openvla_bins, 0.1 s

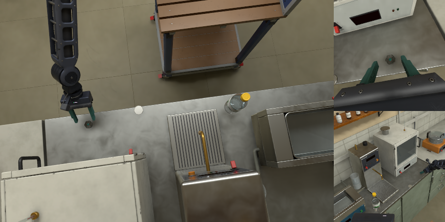R -347 31 1063, 9 75 65, -99 14 -2, 63. Camera 1107, 0 -16 -99

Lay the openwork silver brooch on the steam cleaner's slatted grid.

129 132 132 128 128 128 146
